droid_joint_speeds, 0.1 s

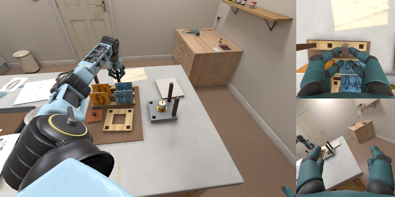R joints -28 24 16 141 80 -46 73, 425 -168 246, 72 68 -16, 57 -70 -43, 112, tips 19 -66 131, 19 66 131, -19 66 131, -19 -66 131. L joints 39 64 -15 54 51 -85 116, 471 679 141, 16 21 -97, 79 -61 0, 17, tips 19 14 131, 19 -19 131, -19 -11 131, -19 13 131. Torso joints 790. Base. Head 45 45. Camera 110 59 623, 50 50 -70, 70 -71 0

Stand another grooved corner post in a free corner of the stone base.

[0.00, 0.00, 0.00, 0.00, 0.01, 0.00, 0.00, 0.00, 0.000, 0.000, 0.000, 0.000, 0.000, 0.000, 0.000, 0.000, 0.000, 0.000, 0.000, 0.000, 0.01, 0.05, 0.02, 0.08, 0.02, -0.09, 0.03, 1.00, 0.000, -0.088, -0.042, 0.000, 0.149, -0.051, 0.000, 0.135, -0.070, 0.000, -0.131, -0.060, 0.000, 0.000, 0.000, 0.00, 0.00, 0.00]
